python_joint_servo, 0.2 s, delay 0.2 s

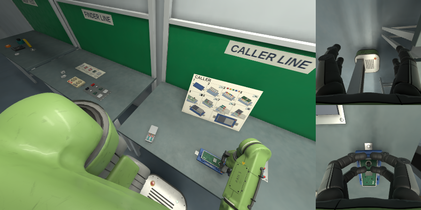R joints 1 -33 63 82 122 144 -58, 401 -209 47, 0 -2 -100, -100 0 0, 6, tips 18 -10 131, 18 11 131, -18 12 131, -18 -12 131. L joints 93 -21 79 52 56 -142 137, 61 597 96, 0 0 -100, 99 -11 0, 126, tips 18 74 147, 18 -74 147, -18 -74 147, -18 74 147. Torso joints 706. Base. Camera 96 41 747, 53 32 -78, 52 -85 0
right.servo_j([0.025, -0.580, 1.091, 1.425, 2.130, 2.509, -1.018])
right.gripper.move(0.006)
right.move_thumb(0.018, -0.010, 0.131)
right.move_index(0.018, 0.011, 0.131)
right.move_middle(-0.018, 0.012, 0.131)
right.move_ring(-0.018, -0.012, 0.131)
left.servo_j([1.619, -0.373, 1.386, 0.907, 0.972, -2.485, 2.390])
left.gripper.move(0.126)
left.move_thumb(0.018, 0.074, 0.147)
left.move_index(0.018, -0.074, 0.147)
left.move_middle(-0.018, -0.074, 0.147)
left.move_ring(-0.018, 0.074, 0.147)
torso.move(0.706)
base.move(0.000, 0.000, 0.000)

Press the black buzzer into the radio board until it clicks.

right.servo_j([0.043, -0.564, 1.045, 1.435, 2.181, 2.474, -1.002])
right.gripper.move(0.000)
right.move_thumb(0.018, -0.006, 0.131)
right.move_index(0.018, 0.005, 0.131)
right.move_middle(-0.018, 0.005, 0.131)
right.move_ring(-0.018, -0.006, 0.131)
